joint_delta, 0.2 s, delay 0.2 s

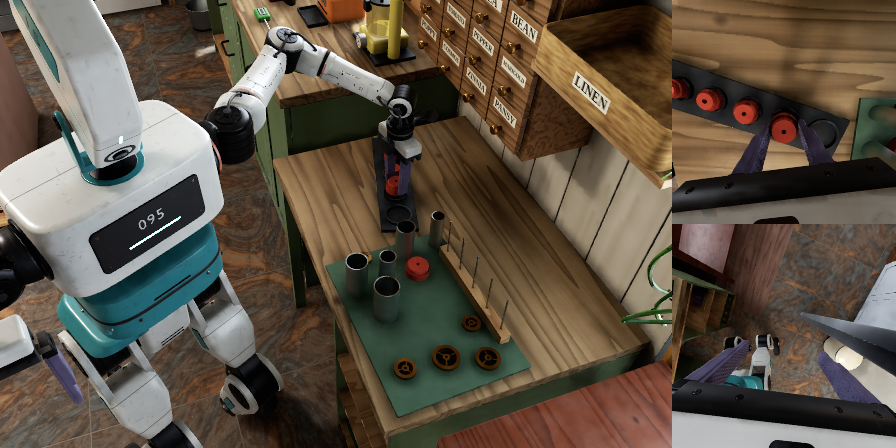R joints -2 123 34 117 -46 99 -125, 300 -310 396, -1 0 -100, -22 -97 0, 128. L joints 85 122 -107 93 -89 69 -136, 131 670 57, -1 0 -100, 96 -29 -1, 51. Torso joints 314. Base. Camera 852 -265 1128, -49 48 -72, 71 70 -2

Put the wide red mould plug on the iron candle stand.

L502487463491499461571494 B500500500
